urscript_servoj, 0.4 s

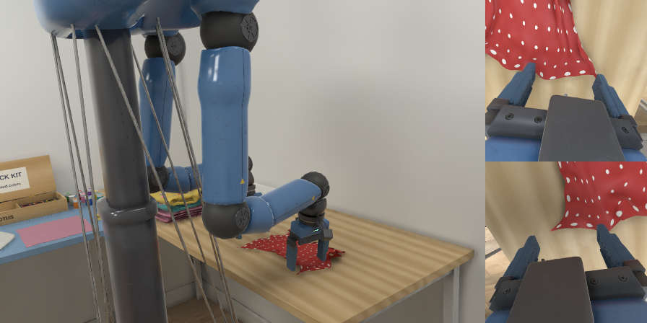R joints -22 -14 107 11 -89 -71, 327 -71 843, -1 21 -98, 100 5 0, 92. L joints 11 -20 112 12 -94 -99, 307 213 843, 0 -21 -98, -100 -2 0, 92. Torso joints 777. Base. Camera -304 -1041 1368, 42 88 -20, 89 -44 -7
servoj([-0.3756, -0.2429, 1.8713, 0.1979, -1.5616, -1.2374]) # right
rq_move(5) # right
servoj([0.1904, -0.3446, 1.9510, 0.2054, -1.6422, -1.7293]) # left
rq_move(5) # left
set_torso([0.777])
set_base([0.000, 0.000, 0.0000])

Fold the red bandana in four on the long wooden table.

servoj([-0.5079, -0.3246, 1.9648, 0.1542, -1.5022, -0.8476]) # right
rq_move(6) # right
servoj([0.0976, -0.1817, 1.8462, 0.1976, -1.7296, -1.8721]) # left
rq_move(29) # left
set_base([0.000, 0.000, 0.0003])
